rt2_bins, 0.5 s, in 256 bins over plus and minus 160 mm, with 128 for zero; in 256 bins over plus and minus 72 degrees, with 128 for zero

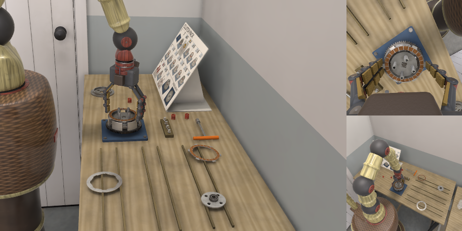R 431 63 890, -2 0 -100, -91 41 2, 114. Base. Camera 469 -1273 1544, 10 89 -44, 100 -8 6

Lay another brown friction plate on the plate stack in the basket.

0 129 129 118 128 128 127 42 128 128 128
